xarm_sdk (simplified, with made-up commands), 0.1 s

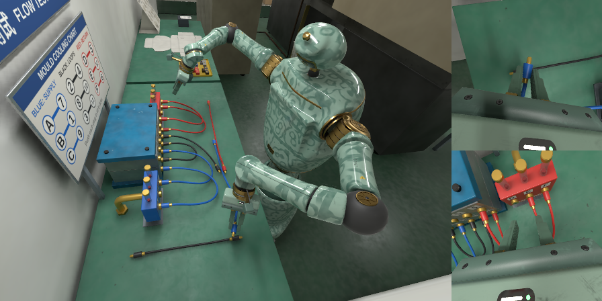R 529 -389 210, 45 -14 -88, -29 -96 1, 34. L 485 319 125, 25 39 -89, 84 -54 0, 17. Base. Camera 665 544 790, -30 -61 -74, -93 35 9
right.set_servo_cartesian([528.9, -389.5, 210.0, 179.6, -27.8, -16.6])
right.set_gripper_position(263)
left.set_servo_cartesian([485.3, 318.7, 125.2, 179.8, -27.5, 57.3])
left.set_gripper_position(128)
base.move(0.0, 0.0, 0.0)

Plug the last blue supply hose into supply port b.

right.set_servo_cartesian([528.9, -389.8, 210.2, 179.6, -27.9, -16.6])
left.set_servo_cartesian([506.5, 291.8, 126.5, 179.9, -27.7, 47.9])
left.set_gripper_position(0)
base.move(0.1, 0.0, 0.0)
